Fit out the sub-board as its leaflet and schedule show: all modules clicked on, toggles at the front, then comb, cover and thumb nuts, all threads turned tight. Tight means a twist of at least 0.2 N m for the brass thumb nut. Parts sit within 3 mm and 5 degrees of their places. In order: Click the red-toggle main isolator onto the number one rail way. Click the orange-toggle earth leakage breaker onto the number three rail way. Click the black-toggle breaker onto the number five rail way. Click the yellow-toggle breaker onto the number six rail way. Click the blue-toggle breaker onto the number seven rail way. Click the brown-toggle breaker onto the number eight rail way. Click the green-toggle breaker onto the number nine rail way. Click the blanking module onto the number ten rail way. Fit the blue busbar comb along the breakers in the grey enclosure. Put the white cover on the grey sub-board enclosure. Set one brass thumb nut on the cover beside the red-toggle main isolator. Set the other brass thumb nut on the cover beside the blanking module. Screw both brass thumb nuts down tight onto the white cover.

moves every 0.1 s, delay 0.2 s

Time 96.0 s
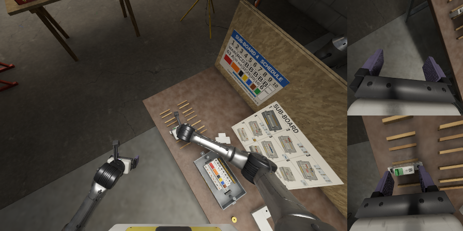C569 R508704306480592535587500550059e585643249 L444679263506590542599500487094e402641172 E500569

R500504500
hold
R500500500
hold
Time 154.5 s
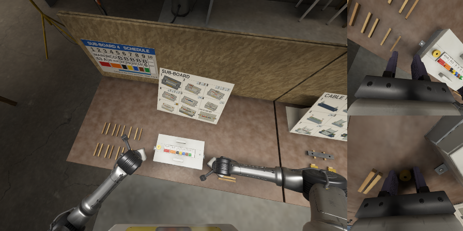C569 R561718252500600500432500573029e625625235 L455684269491596527596501529034e405649196 E500569

hold
hold
R500487500500500500490e504493504 L506502503498493499500
R500472501 L513504505496487498500
R503458502 L518504507496484497500
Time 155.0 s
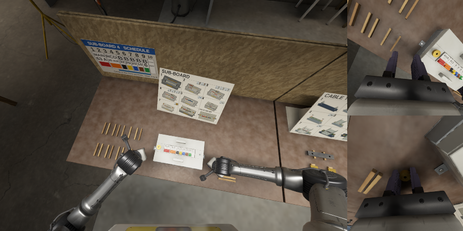C569 R561718252500600500432500573024e625625235 L455684269491596527596500529034e405649196 E500569

R500450501 L517504507495483497500
R493451505499496500500 L517504507495483497500
R486459511499491500500 L517504507496483497500e530508508
R478478517500486500500 L517504507496483496500e529506507
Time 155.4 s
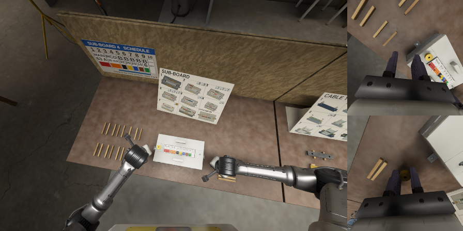C569 R561702252500600500432499573024e631617236 L462685271490598519587499549034e417654198 E500569

R472495521500482500500 L517505507496483496500e530505506
R470503523500481500500 L517504507496483496500e530505506
R471504524500481500500 L517504507496483496500
R474504521500483500500 L518504507496483495500
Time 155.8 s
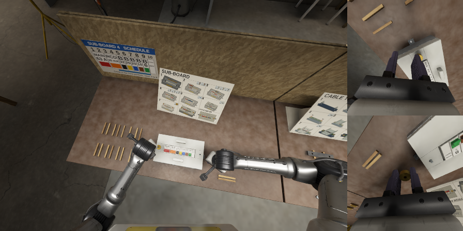C569 R552691259500600500419500558024e628617245 L469688274492599510572499570034e430657201 E500569

R479503517500487500500 L518504507497483495500
R488501509501492500500 L517504507497484496500
R496500503 L515503506497487496500
L509502503498492498500
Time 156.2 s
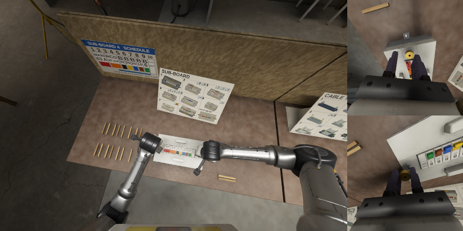C569 R541693268500600499407500537024e617620255 L477689277497600503551499586034e443657203 E500569

hold
L500500500
L500500500
hold
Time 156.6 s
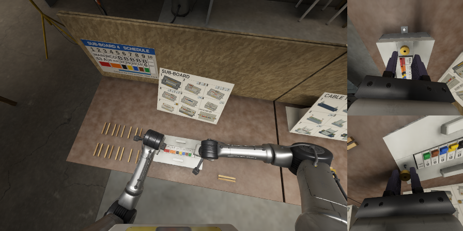C569 R540693269500600500406500534024e616620256 L481690279500600499540501592034e450657205 E500569

hold
hold
hold
R499507500499500500500 L499507500
R499514500 L497514500501500500500
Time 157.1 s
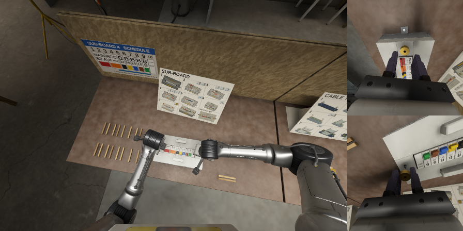C569 R540693268500600500406500534024e616620256 L481690279500600500540500592034e450657205 E500569

R499513499499500500500 L496517500
R500509499 L498516500
R501508500 L500514500
R501507500 L500512500
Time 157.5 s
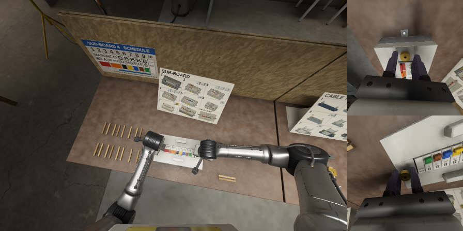C569 R540697268500600499406500534024e615622256 L480696279500600500540500592034e449657204 E500569

R500504500 L499507500
hold
R500501500
L500500500500500499483
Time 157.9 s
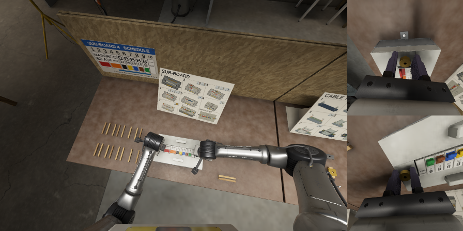C569 R540699268500600499406500534024e614623255 L480700279500600500540500592034e449657203 E500569

hold
L500500499500500500500
hold
hold
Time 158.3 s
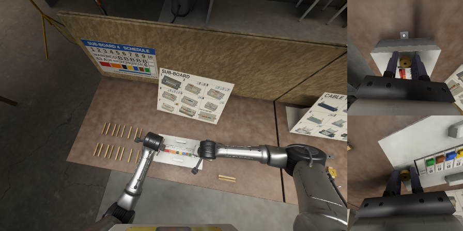C569 R540699268500600499406500534024e614623255 L479700279501600500540499592028e448657203 E500569

hold
hold
L500500499500500500490
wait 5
R500501500500522500500 L500500499500522500500e480500509
R500501500501544499500 L500500499500544500500
R500501500501552499500 L500500499500553501500
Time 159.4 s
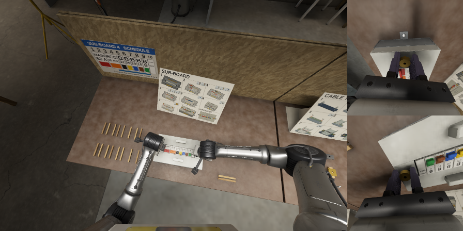C569 R540699268500600499406500534024e614623255 L480700279500600501540499592025e449657203 E500569

R500501500500553500500 L500500498500553501500
R500501500500553500500 L499500498500553501500
R500501500500553499500 L498500497499553501500
R500502500500553499500 L498500497499553501500
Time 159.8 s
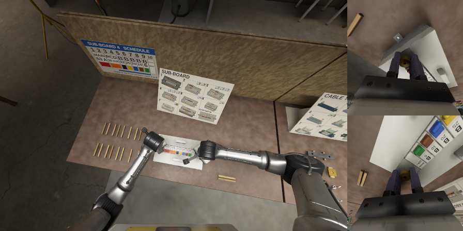C569 R540700268500600499451500587024e614629247 L480700280501600501590499544025e434657211 E500569

R500502500500553500500 L497500497499554501500e468489529
R500502500500553500500 L496500497500554502500
R500502500500553500500e494513479 L495500497500553502500
R500502500500553499500 L494500497500553502500
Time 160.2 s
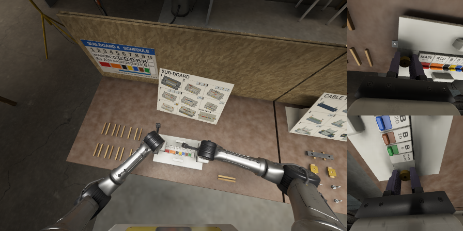C569 R540700268500600500527500596024e613635237 L481700280501600501595499468025e421653223 E500569

R500502499500552499500 L494500498500553502500
R500502499500553500500 L493500499500554502500
R500502499500553500500 L493500499500553503500
R500502499500553499500 L492500500501553503500
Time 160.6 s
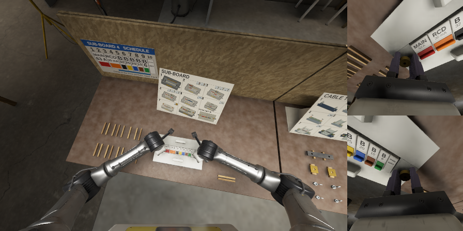C569 R540700269500600500591500540024e608642225 L481700279502600501535500406025e410646237 E500569

R500502499499553500500 L492500501501553502500
R500502499499553500500e480513475 L493500502501553502500
R500502500500552499500 L495500502501553502500
R499502500500552499500 L496500501501553501500
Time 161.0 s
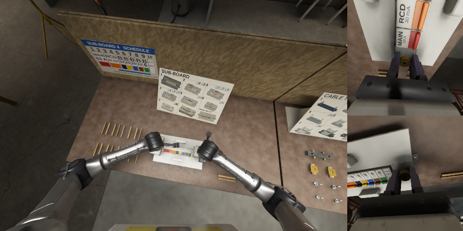C569 R540700269500600500596500473024e602647216 L481700279502600500468501405025e406641245 E500569

R499502500500553500500 L496500501501553501500
R499502500500553500500 L496500501501553501500
R499502500500552500500e465508475 L496500501501553501500
R499502500500553500500 L496500501501553501500
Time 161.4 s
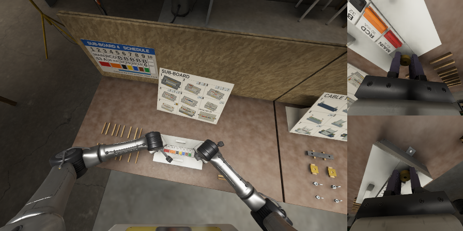C569 R540700269500600500549499413023e590653205 L480700279501600500410501456023e404634255 E500569

R499502500500553500500 L496500501501553501500
R499502500500553500500e456504480 L496500501501553501500
R499502500500553500500 L496500501501553501500
R499502501500553499500e453499486 L496500502501554501500
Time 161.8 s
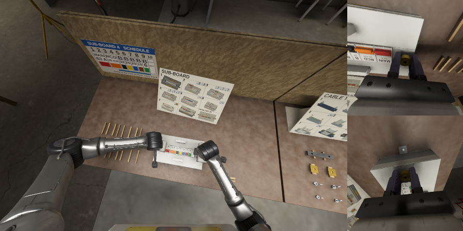C569 R540700268500600500473499404023e574656194 L480700279501600500405501532023e404626264 E500569

R499503501500549499510 L496500502501550501510
R499503501500531500509 L496500502501532501509
hold
hold
